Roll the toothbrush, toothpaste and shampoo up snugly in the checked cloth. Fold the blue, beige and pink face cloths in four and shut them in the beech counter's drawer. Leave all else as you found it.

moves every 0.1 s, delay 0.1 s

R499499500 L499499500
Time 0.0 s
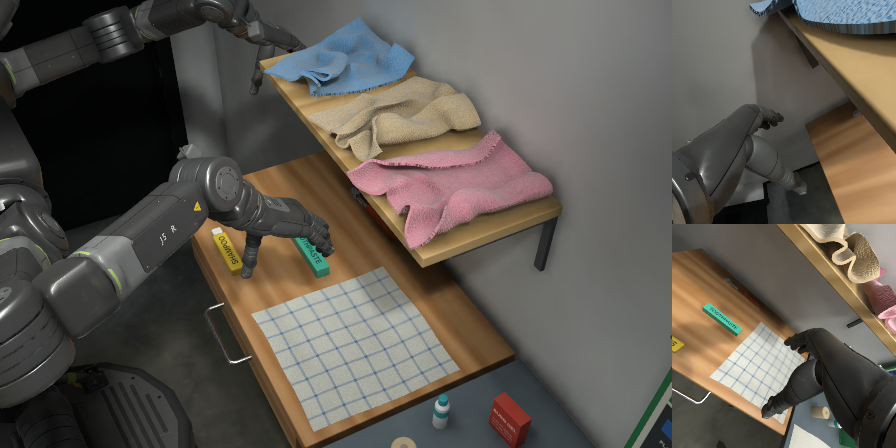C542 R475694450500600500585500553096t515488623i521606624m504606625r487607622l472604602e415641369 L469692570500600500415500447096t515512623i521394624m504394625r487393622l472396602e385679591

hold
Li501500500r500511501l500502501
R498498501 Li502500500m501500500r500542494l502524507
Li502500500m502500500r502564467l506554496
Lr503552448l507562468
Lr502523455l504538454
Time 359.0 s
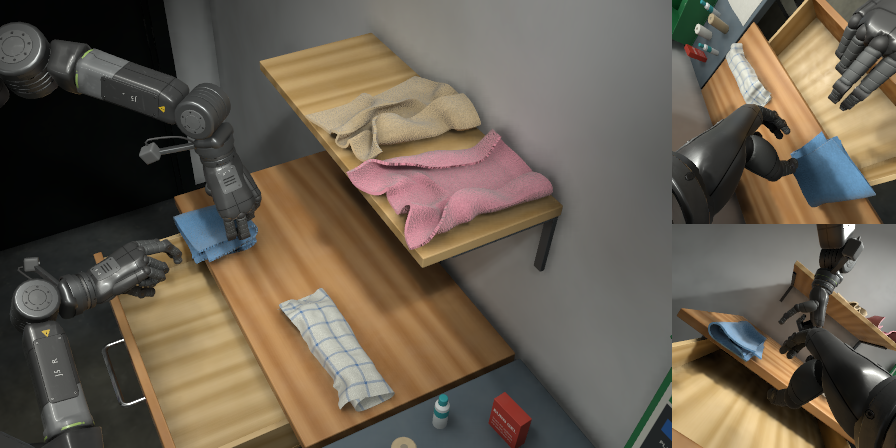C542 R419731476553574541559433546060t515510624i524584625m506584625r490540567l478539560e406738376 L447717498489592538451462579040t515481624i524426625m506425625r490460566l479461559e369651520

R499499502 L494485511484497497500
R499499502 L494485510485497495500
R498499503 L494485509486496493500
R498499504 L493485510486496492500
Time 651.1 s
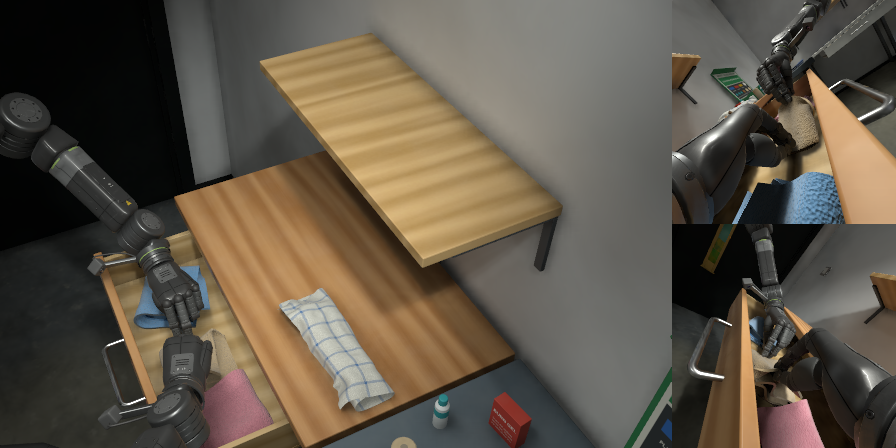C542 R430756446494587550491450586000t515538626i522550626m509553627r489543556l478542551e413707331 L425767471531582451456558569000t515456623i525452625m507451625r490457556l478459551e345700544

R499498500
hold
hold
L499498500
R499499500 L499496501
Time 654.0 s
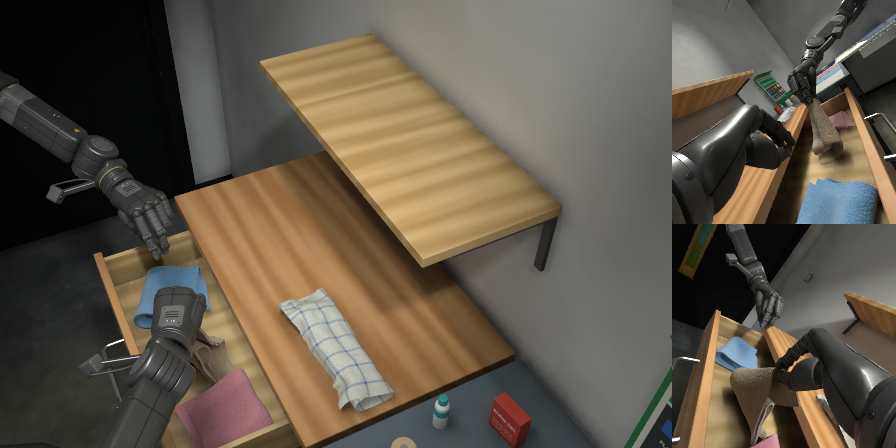C542 R430731452498584554498446584000t515538626i522550626m509553627r489543556l478542551e419692331 L414732494544577455446563555000t515457623i524450625m506450625r490458560l478460554e318680558

R500479503502503500500 L493488514499495498500
R499479503503503500500 L493488513499495498500
R499477503503503500500 L493490513498495499500
R499477504503503500500e503482501 L493490512498496499500
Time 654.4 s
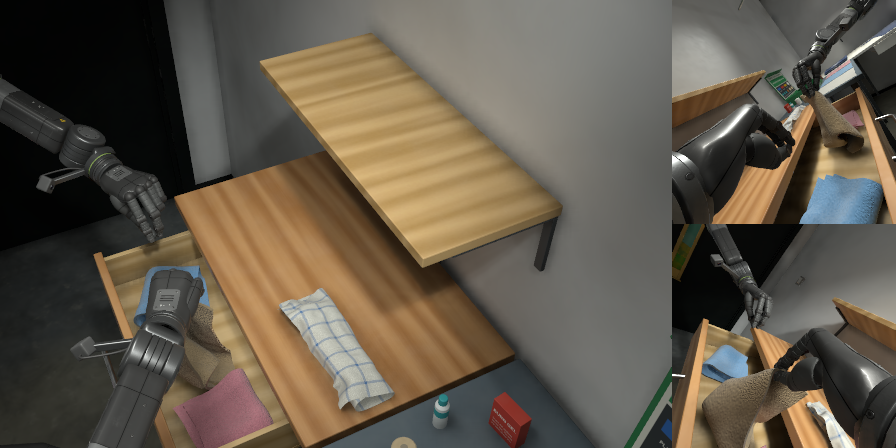C542 R430722454501582557501443582000t515538626i522550626m509553627r489543556l478542551e419687331 L411727500549576457443566550000t515457623i524450625m506450625r490458560l478460554e309679559

R499478504503503500500e503481501 L493491512499497499500
R499477504502503499500e502485501 L494491512500496498500
R499478504502504500500e501492501 L494493511499496498500
R499477504503504500500 L494492511499496499500
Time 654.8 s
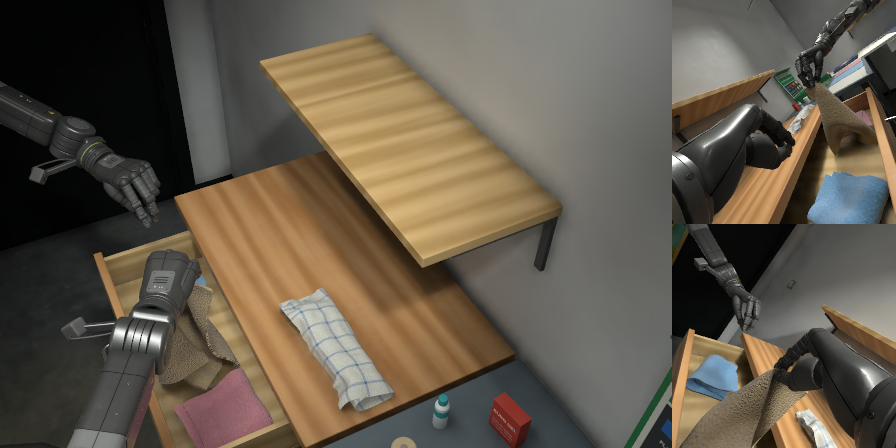C542 R431712456504580559505440580000t515538626i522550626m509553627r489543556l478542551e420680331 L409724506554574459442567546000t515457623i524450625m506450625r490458560l478460554e303679559

R499477504503503500500 L494492511499497499500
R499476504503503500500 L494492512499497499500
R499476504502504500500 L494492511499496499500
R499475504502504500500 L494492511500496499500
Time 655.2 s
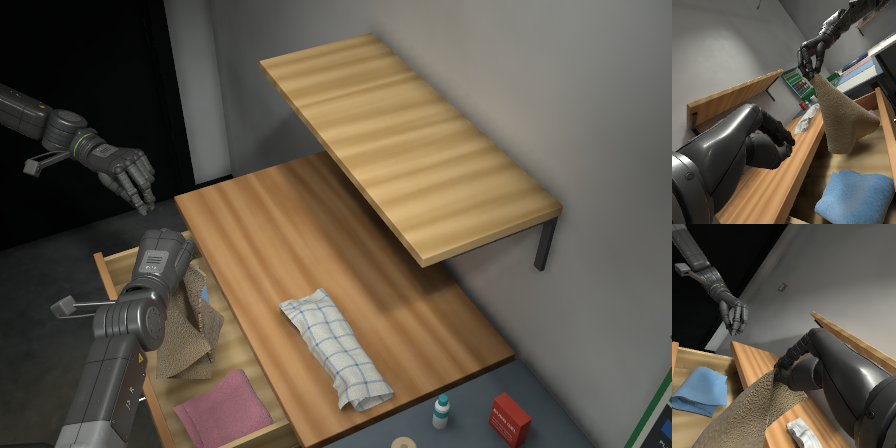C542 R430703458507578562509437577000t515538626i522550626m509553627r489543556l478542551e421680331 L407721511557572460441569541000t515457623i524450625m506450625r490458560l478460554e297678559

R499474504503504499500 L493492511500496499500
R499474504503503499500 L494492511499497499500
R499474504503503500500 L494492511499497498500
R498474505503504500500 L494493511499496498500
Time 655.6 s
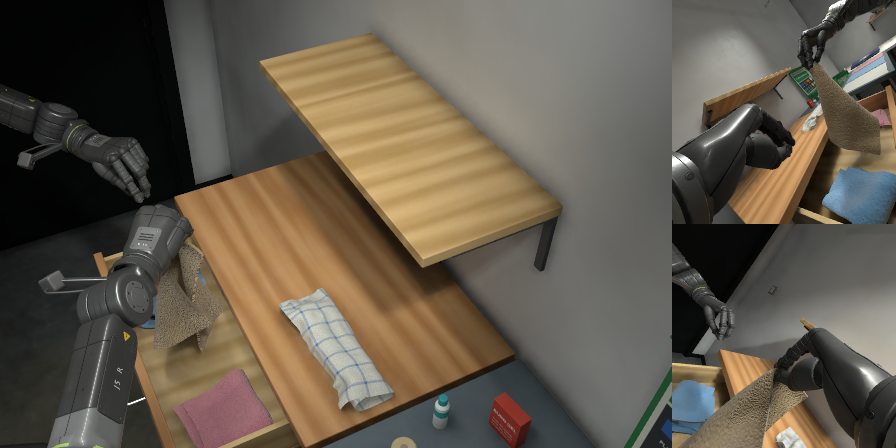C542 R431692460511576565512435575000t515538626i522550626m509553627r489543556l478542551e422680333 L405718516560571463440570538000t515457623i524450625m506450625r490458560l478460554e291678559

R498475505502504499500 L494493511499496499500
R498476506502504499500 L494494511500497499500
R498478506503504499500 L494494511500497499500
R497480507503505499500e506496511 L495494510499496499500
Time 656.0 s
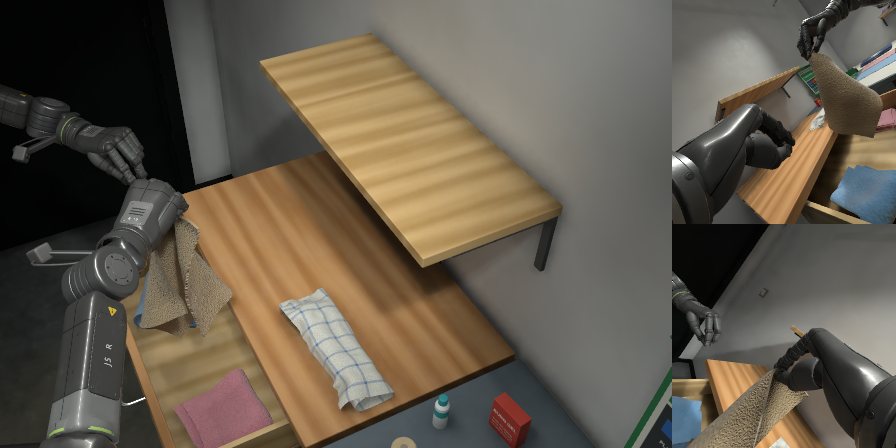C542 R430682463515573566516432571000t515538626i522550626m509553627r489543556l478542551e424679336 L402715521563569465439572534000t515457623i524450625m506450625r490458560l478460554e286678558

R497482508502505500500e507496513 L495493510499496499500m500502500
R497483509502505499500 L494494510500496499500m500502500
R496486511502505499500 L494495510500497498500m500501499
R495486513502506499500 L495495510500497498500m500501499
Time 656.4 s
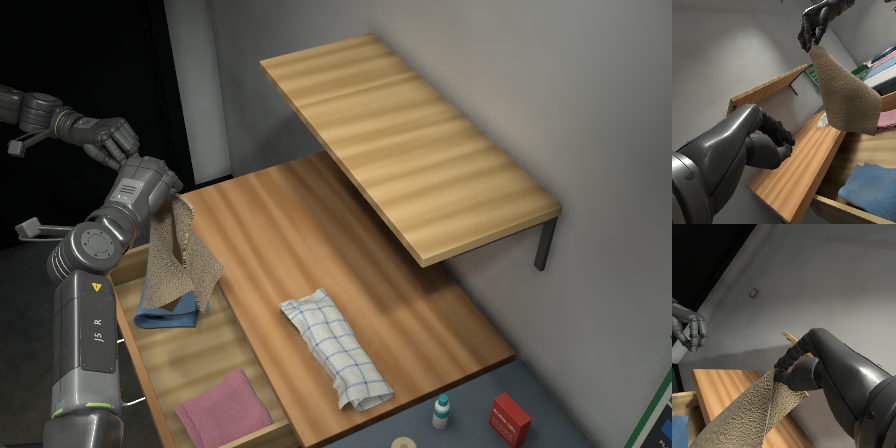C542 R430675467521571567521430568000t515538626i522550626m509553627r489543556l478542551e427678342 L400713526566568469438573529000t515457623i524450625m506450626r490458560l478460554e282677556

R493487516502506499500 L495495510499497499500
R492487517502506499500 L494495510499496499500
R492488519502507499500 L495496510500496499500
R491488521502507499500 L495496510500497499500
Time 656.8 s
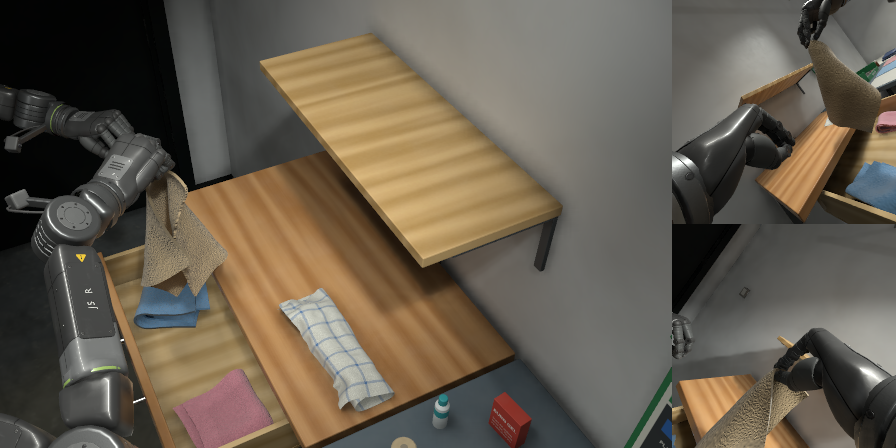C542 R427669474528569567526428564000t515538626i522550626m509553627r489543556l478542551e431679353 L398712531569567471439575525000t515457623i524450625m506450625r490458560l478460554e278677555

R490490522501507499500e508492539 L495496510500497499500
R490491522501508499500e506490540 L495497509500497498500
R491493520502507499500 L495497507500497498500
R492494516502505499500 L496498506500498499500
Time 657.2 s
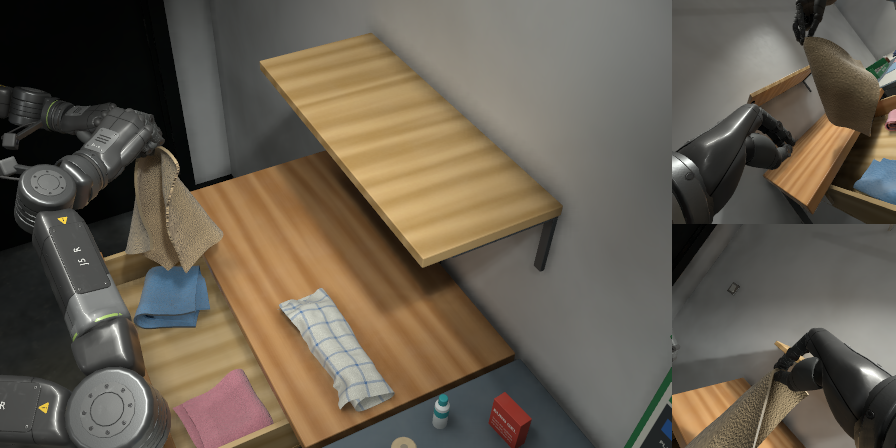C542 R424666484536568565532426560000t515538626i522550626m509553627r489543556l478542551e435676369 L397711536571565474439576523000t515457623i524450625m506450625r490458560l478460554e275678554

R494496511501504500500 L498499503500499500500
R496497506500503500500 L499499502500499500500
R498498502
hold
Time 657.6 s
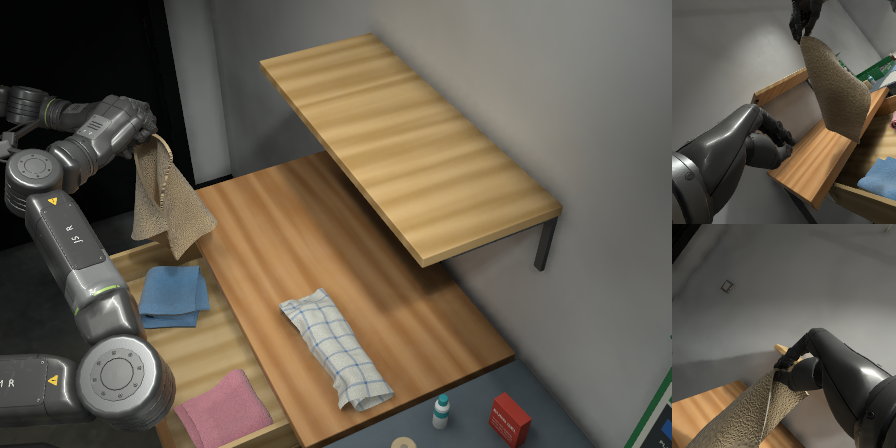C542 R422665489539567563535426557000t515538626i522550625m509553627r489543556l478542551e435675380 L396711538572565475439576521000t515457623i524450625m506450625r490458560l478460554e273678554

hold
hold
hold
hold
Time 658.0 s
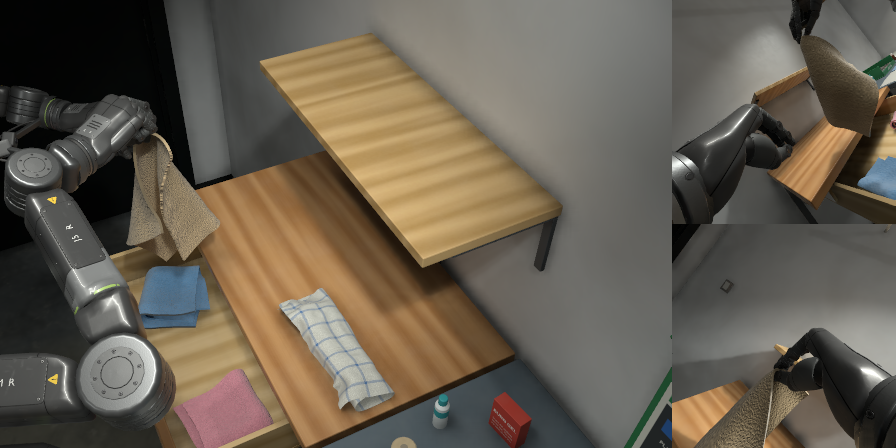C542 R422664489539567563535426557000t515538626i522550625m509553627r489543556l478542551e435675380 L396711538572565476439576521000t515457623i524450625m506450625r490458560l478460554e273678554

hold
R500499498 L500498497
hold
hold
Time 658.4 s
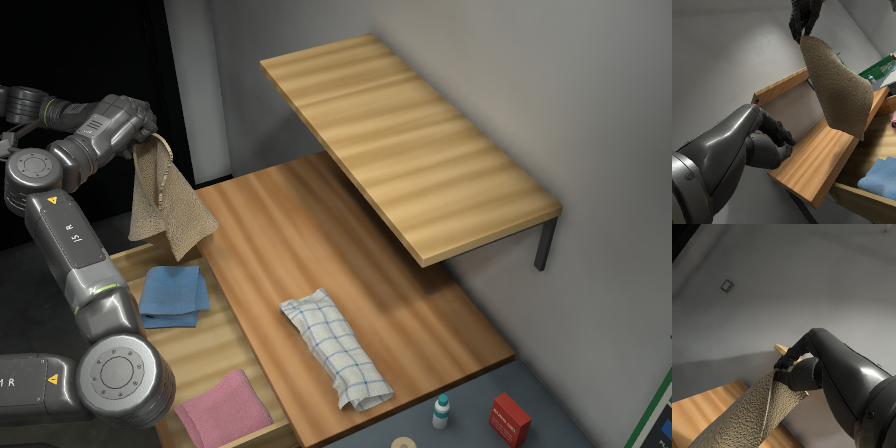C542 R422665489539567563535426557000t515538626i522550625m509553627r489543556l478542551e435675380 L396711537572565476439576521000t515457623i524450625m506450625r490458560l478460554e273678554

hold
hold
hold
hold
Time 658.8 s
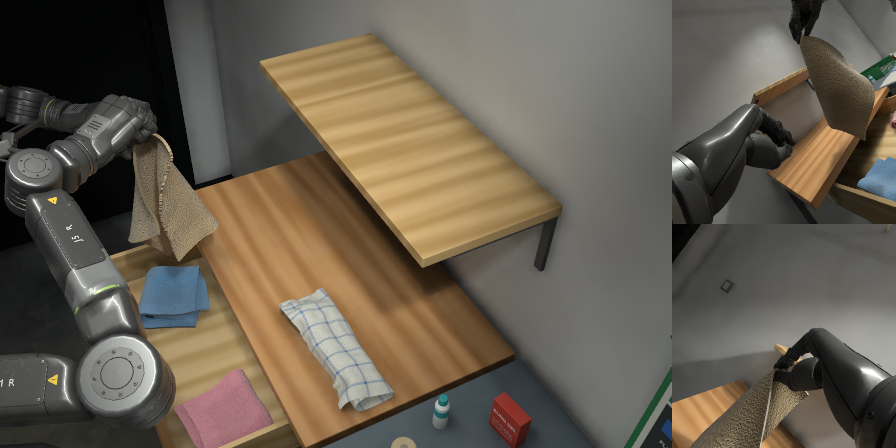C542 R422665489539567563535426557000t515538626i522550625m509553627r489543556l478542551e435675380 L396711537572565475439576521000t515457623i524450625m506450625r490458560l478460554e273678554

hold
hold
hold
hold
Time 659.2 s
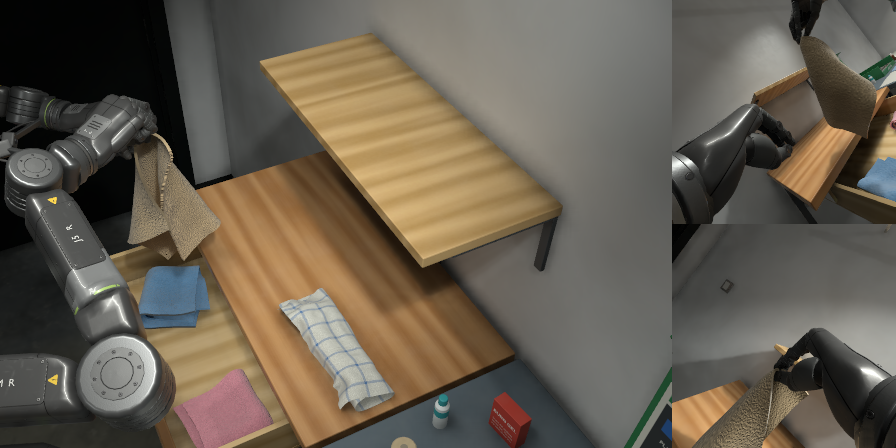C542 R422665489539567563535426557000t515538626i522550625m509553627r489543556l478542551e435675380 L396711537572565475439576521000t515457623i524450625m506450625r490458560l478460554e273678554

hold
hold
hold
hold
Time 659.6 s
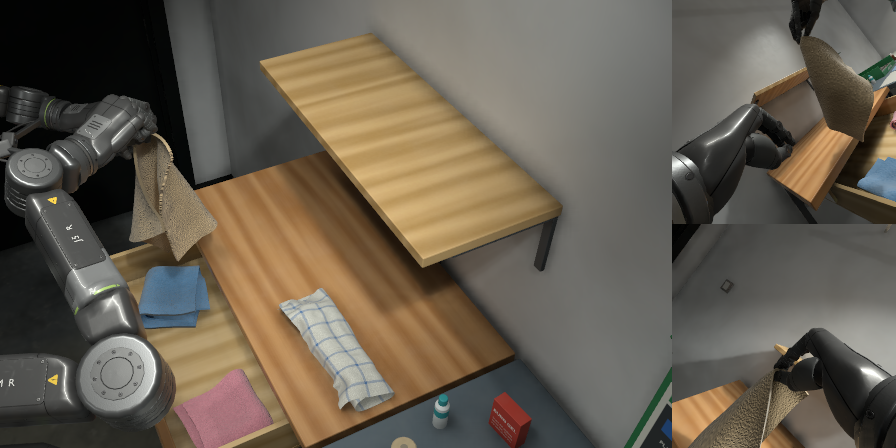C542 R422665489539567563535426557000t515538626i522550625m509553627r489543556l478542551e435675380 L396711537572565475439576521000t515457623i524450625m506450625r490458560l478460554e273678554

hold
hold
hold
hold
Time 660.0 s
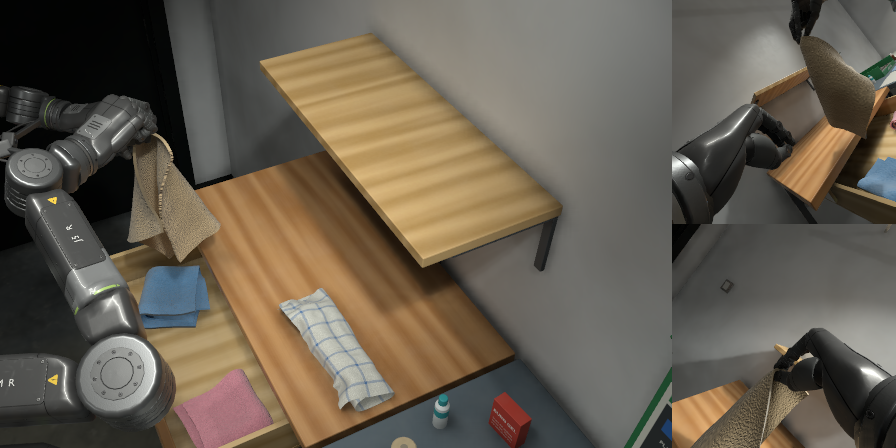C542 R422665489539567563535426557000t515538626i522550625m509553627r489543556l478542551e435675380 L396711537572565475439576521000t515457623i524450625m506450625r490458560l478460554e273678554

hold
hold
Li499502499
hold
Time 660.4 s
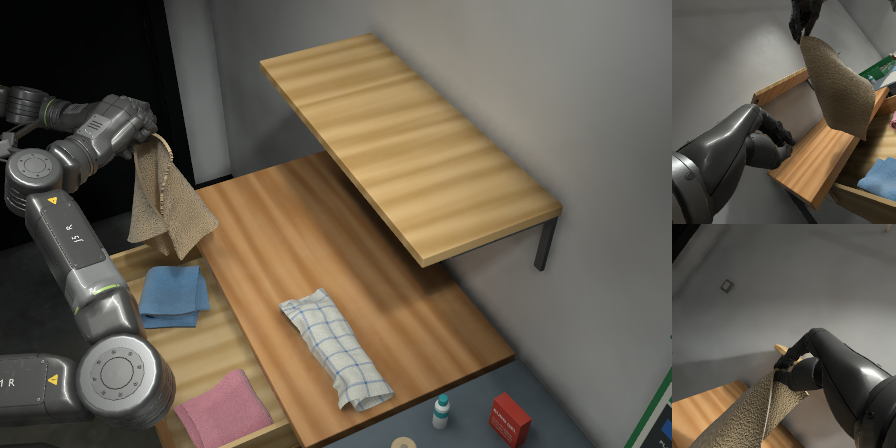C542 R422665489539567563535426557000t515538626i522550625m509553627r489543556l478542551e435675380 L396711537572565475439576521000t515457623i524450625m506450625r490458560l478460554e273678554

hold
hold
Li500501500
hold
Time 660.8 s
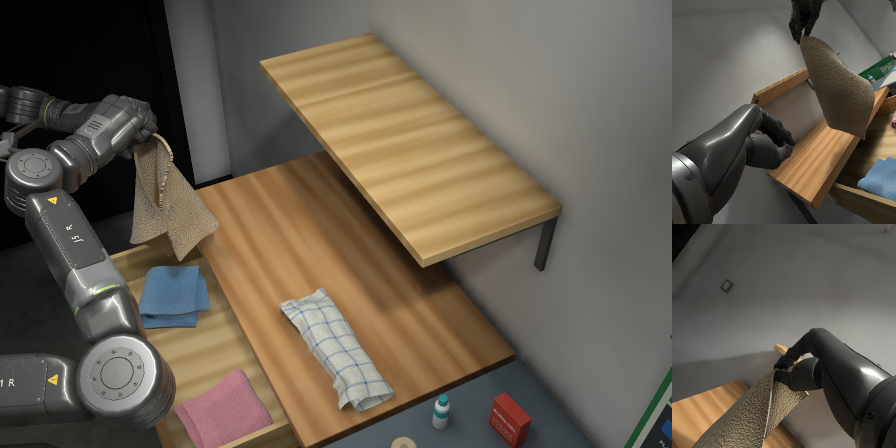C542 R422665489539567563535426557000t515538626i522550625m509553627r489543556l478542551e435675380 L396711537572565475439576521000t515457623i524450625m506450625r490458560l478460554e273678554

hold
hold
hold
hold
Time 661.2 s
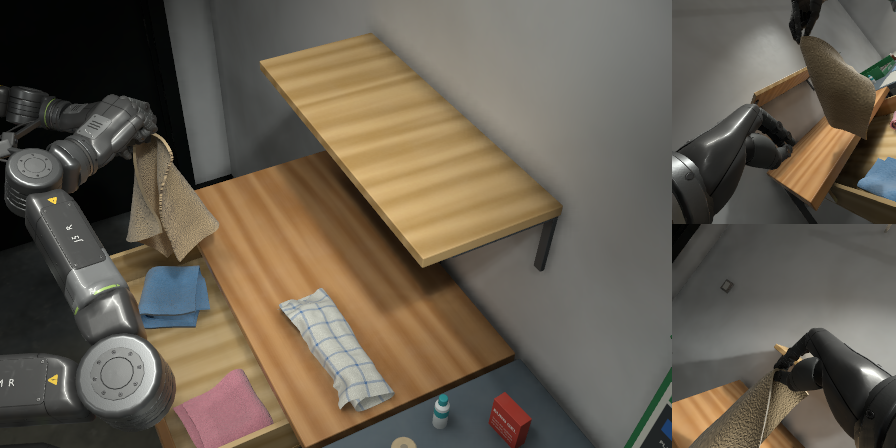C542 R422665489539567563535426557000t515538626i522550625m509553627r489543556l478542551e435675380 L396711537572565475439576521000t515457623i524450625m506450625r490458560l478460554e273678554

hold
hold
hold
hold
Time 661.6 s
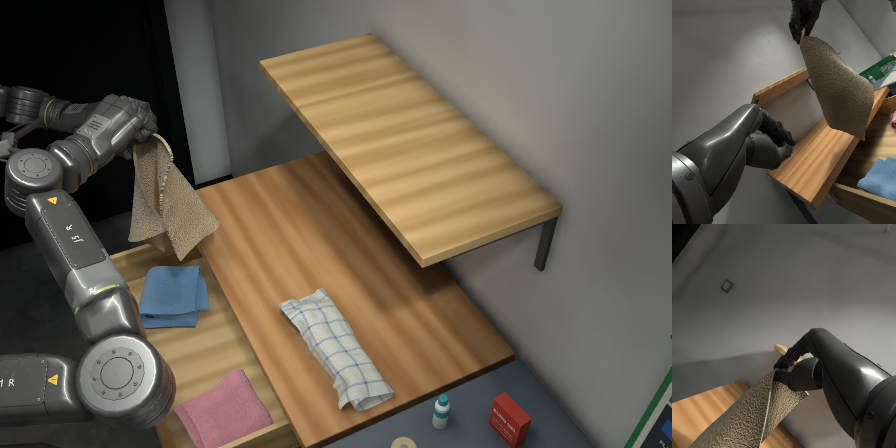C542 R422665489539567563535426557000t515538626i522550625m509553627r489543556l478542551e435675380 L396711537572565475439576521000t515457623i524450625m506450625r490458560l478460554e273678554

hold
hold
Li499502499
hold
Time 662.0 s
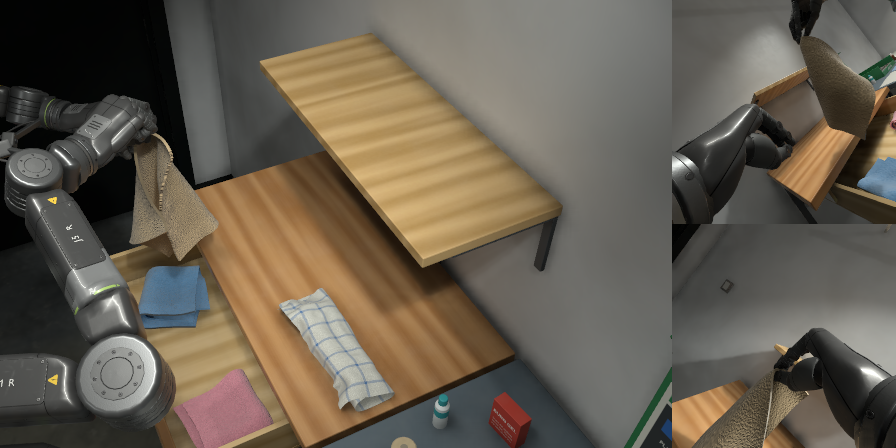C542 R422665489539567563535426557000t515538626i522550625m509553627r489543556l478542551e435675380 L396711537572565475439576521000t515457623i524450625m506450625r490458560l478460554e273678554

hold
hold
hold
hold
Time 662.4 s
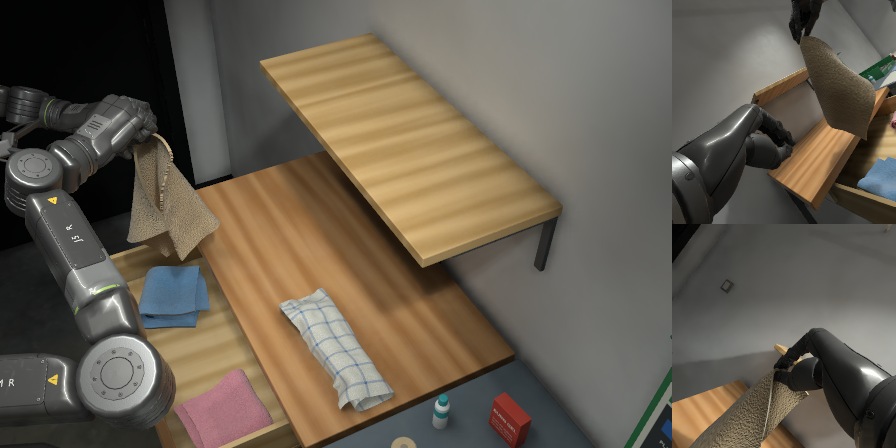C542 R422665489539567563535426557000t515538626i522550625m509553627r489543556l478542551e435675380 L396711537572565475439576521000t515458623i524450625m506450625r490458560l478460554e273678554

hold
hold
hold
hold
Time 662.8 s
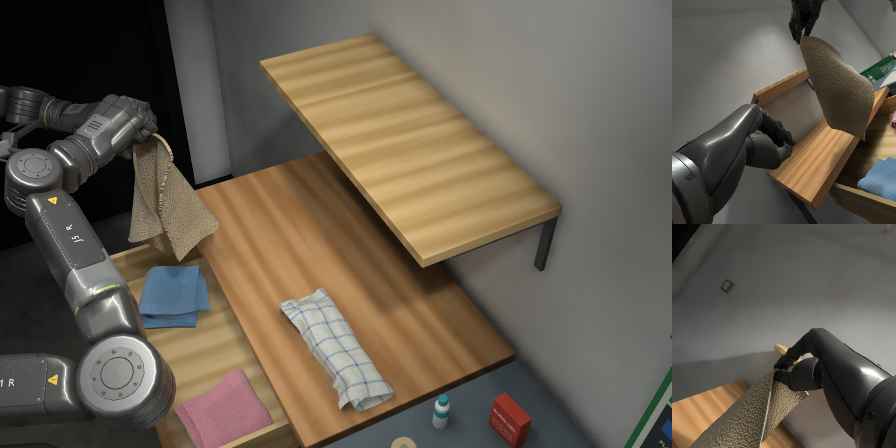C542 R422665489539567563535426557000t515538626i522550625m509553627r489543556l478542551e435675380 L396711537572565475439576521000t515458623i524450625m506450625r490458560l478460554e273678554

hold
Li500501500
hold
hold
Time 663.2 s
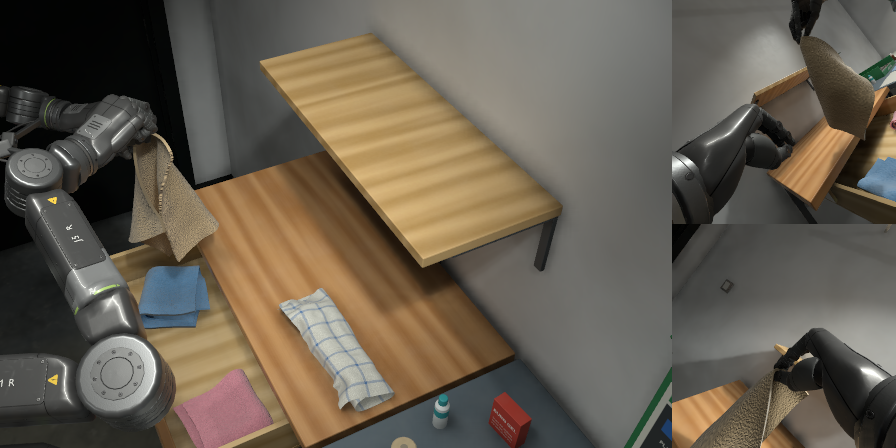C542 R422665489539567563535426557000t515538626i522550625m509553627r489543556l478542551e435675380 L396711537572565475439576521000t515458623i524450625m506450625r490458560l478460554e273678554

hold
hold
hold
hold
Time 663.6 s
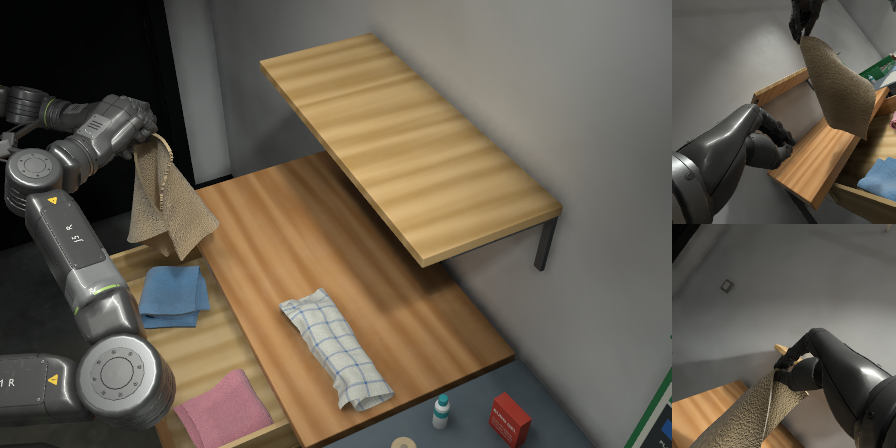C542 R422665489539567563535426557000t515538626i522550625m509553627r489543556l478542551e435675380 L396711537572565475439576521000t515458623i524450626m506450625r490458560l478460554e273678554

Li499502499
Lt500498500
hold
hold
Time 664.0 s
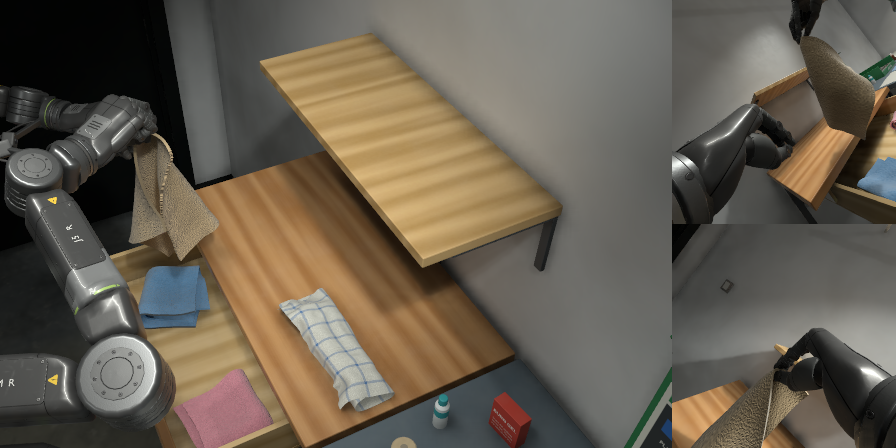C542 R422665489539567563535426557000t515538626i522550625m509553627r489543556l478542551e435675380 L396711537572565475439576521000t515458623i524450625m506450625r490458560l478460554e273678554

hold
hold
hold
hold
hold
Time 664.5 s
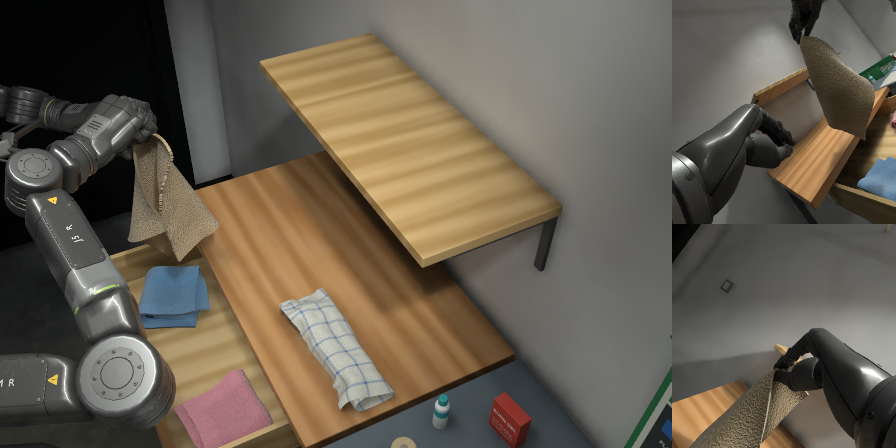C542 R422665489539567563535426557000t515538626i522550625m509553627r489543556l478542551e435675380 L396711537572565475439576521000t515457623i524450625m506450625r490458560l478460554e273678554

hold
R501499495
R503499492500501500500
R506499488500502500500
R508499484501503500500
R511499480501504500500e500499480
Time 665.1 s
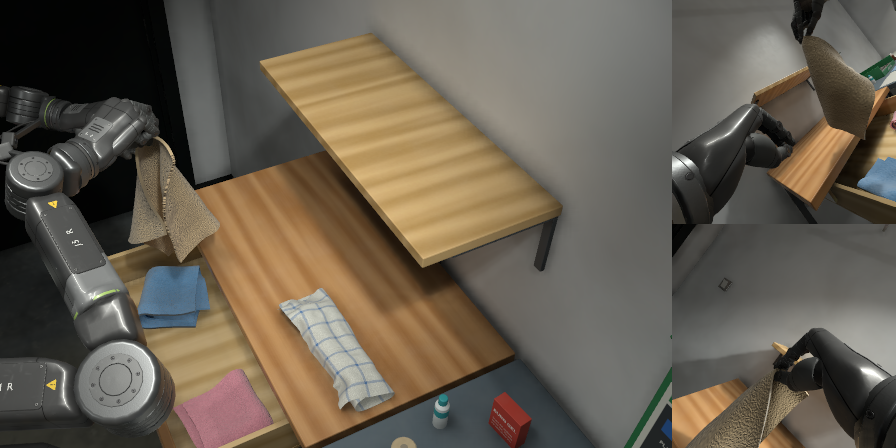C542 R424665486540567562536426557000t515538626i522550625m509553627r489543556l478542551e435675377 L396711537572565475439576521000t515457623i524450625m506450625r490458560l478460554e273678554

R513499477500505500500
R513499476500505500500
R513499478500504500500
R512499479500504500500
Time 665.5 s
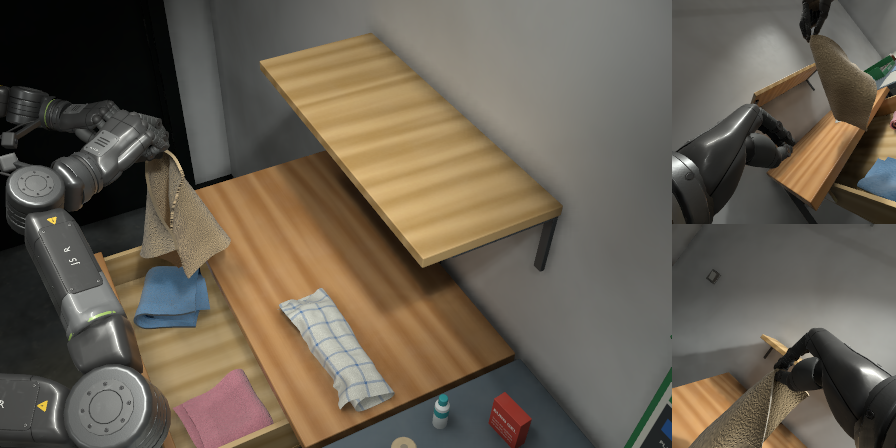C542 R429665477544567560539425554000t515538626i522550625m509553627r489543556l478542551e435675368 L396711537572565475439576521000t515457623i524450625m506450625r490458560l478460554e273678554

R512499480500504500500
R511499482500504500500
R510499483500504500500
R509499484500504500500
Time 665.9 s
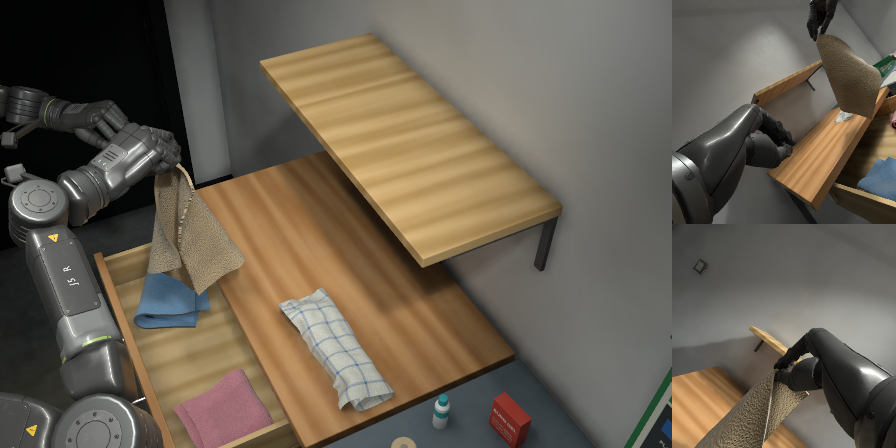C542 R434665469547567558542425552000t514538626i522550625m509553627r489543556l478542551e433676361 L396711537572565475439576521000t515457623i524450625m506450625r490458560l478460554e273678554

R509500485500504500500
R509501486500504500500e497499487
R511501488500504500500e497498487
R512502490500503500500
